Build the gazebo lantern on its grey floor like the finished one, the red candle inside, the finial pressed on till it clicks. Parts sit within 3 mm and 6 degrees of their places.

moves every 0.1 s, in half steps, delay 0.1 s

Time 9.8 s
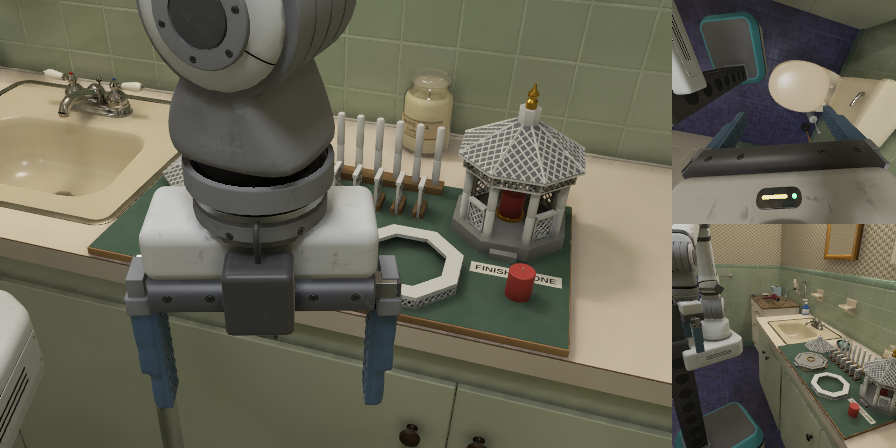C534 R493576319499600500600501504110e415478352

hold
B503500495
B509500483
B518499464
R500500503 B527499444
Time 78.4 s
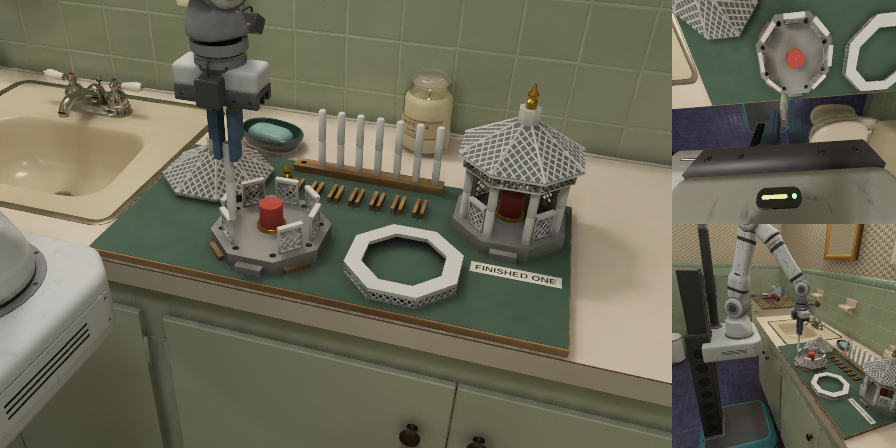C534 R466608447500600500596500472012e421478407

R500554500
R500552500
R500538500
R500522500
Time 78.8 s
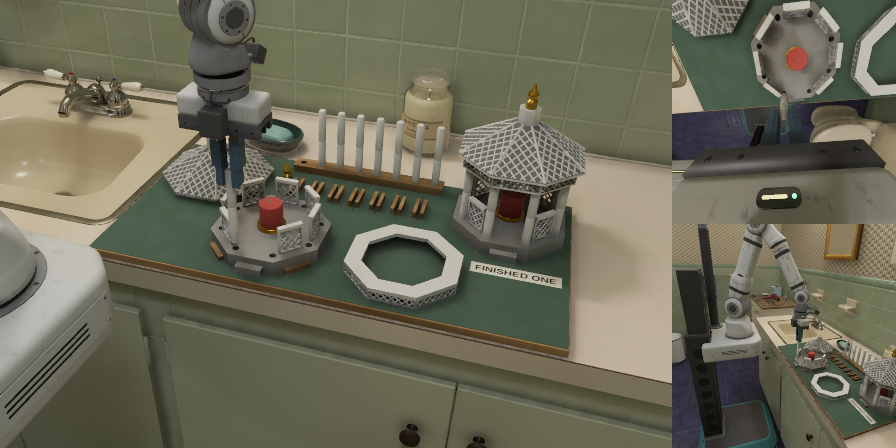C534 R466618447500600500596500472012e428481413

R500516500
R500516500
R500518500
R500516500
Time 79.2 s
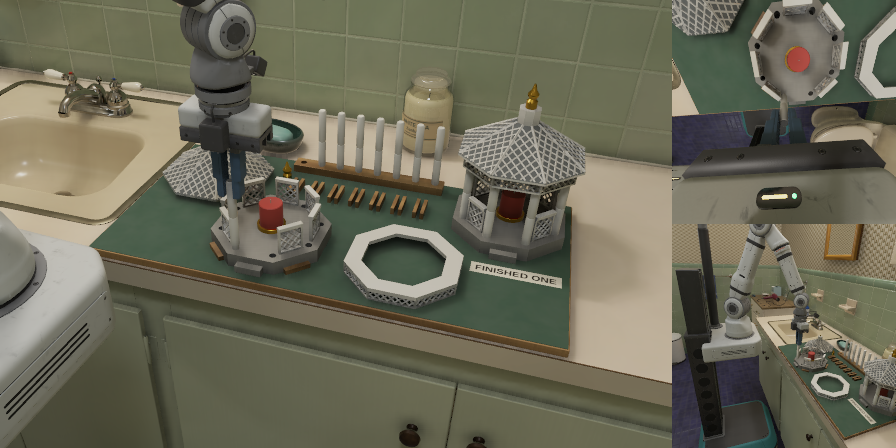C534 R466621447500600500596500472012e431482416

R501510498
hold
hold
hold
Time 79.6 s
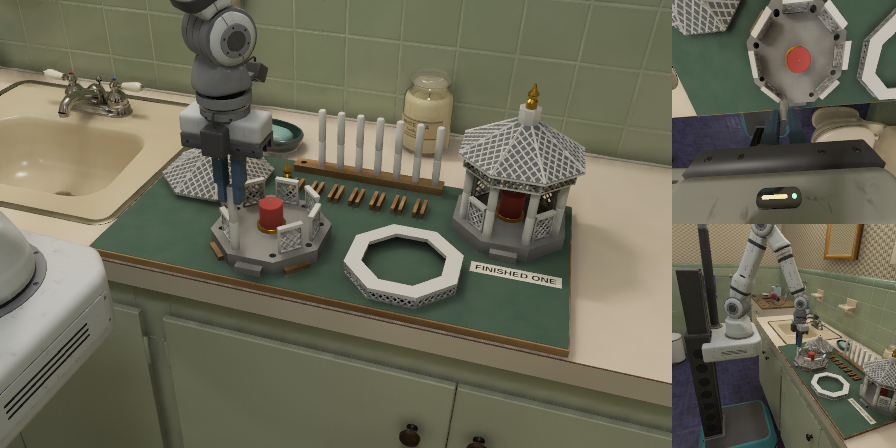C534 R466622447500600500596500472012e432483416

R500502500500500500514
hold
hold
hold
R498486499
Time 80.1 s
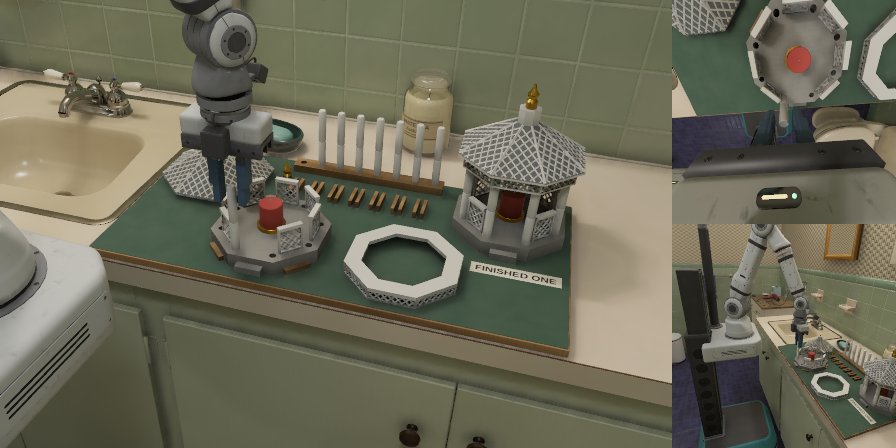C534 R467623447499600500596501472026e432483417

R500464500
R502448505
R506448513
R515458534
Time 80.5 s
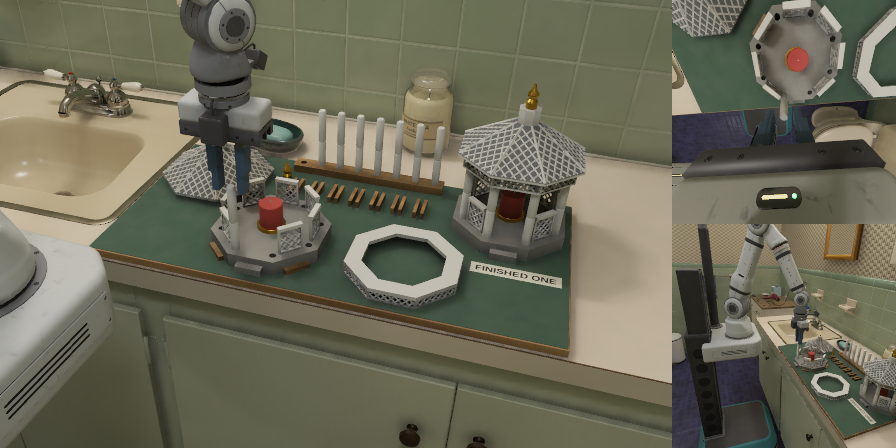C534 R467615447500600500596500472026e426480412

R528466560
R537474583
R541484593
R543492596
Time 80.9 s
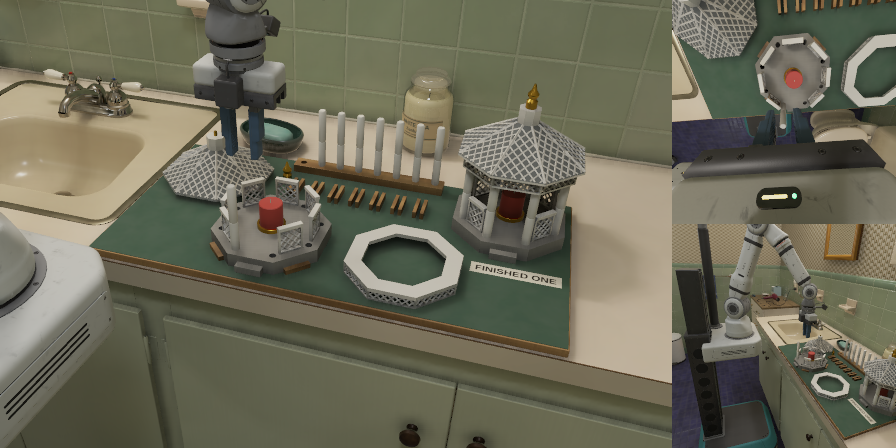C534 R472609458500600500596500472026e427481415

R544496596
R544498596
R544500596
R544504596
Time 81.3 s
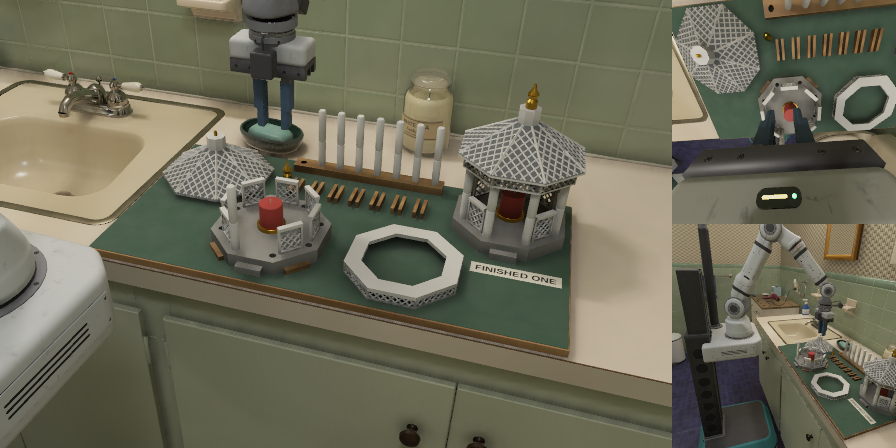C534 R482608481499600499596500472026e436489430

R544508596
R543512596
R543516594
R539520583
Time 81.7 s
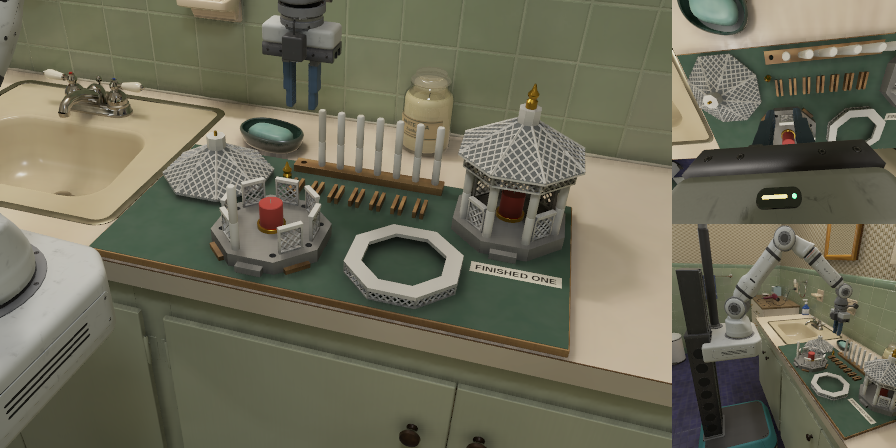C534 R489609498499600499596500472026e442497439

R530524567
R520524542
R510518519
R502512505
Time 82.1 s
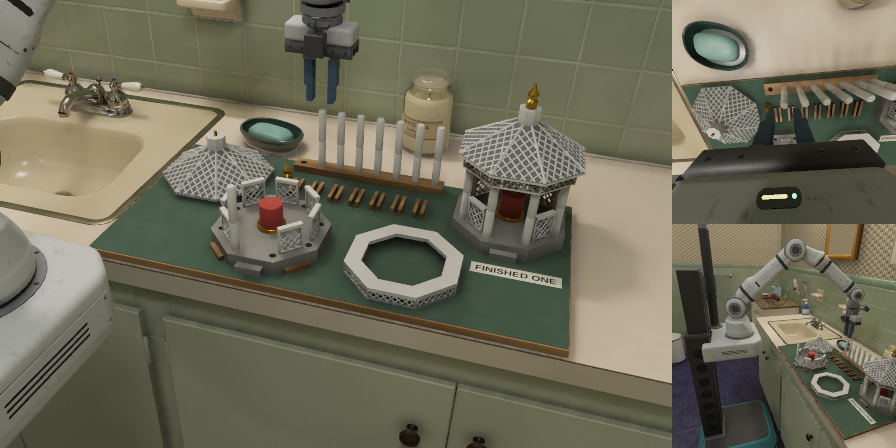C534 R496615513499600499596500472026e448508450

hold
hold
hold
hold
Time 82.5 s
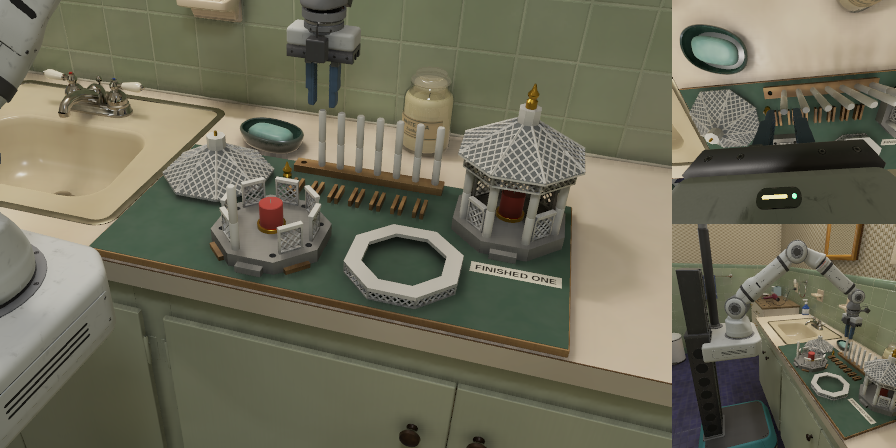C534 R496616513500600500596500472026e448508450

hold
R500516500
R500534500
R500542500
R500534500500500500475
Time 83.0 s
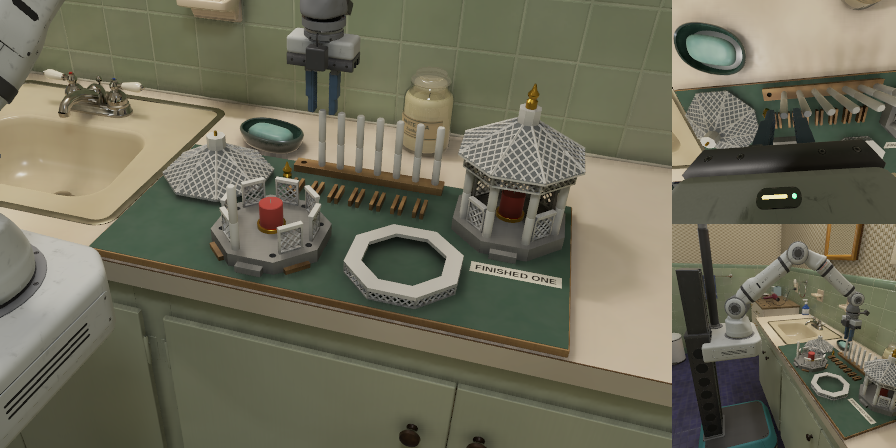C534 R496621513500600500596500472026e450510452

R499522497
hold
hold
hold
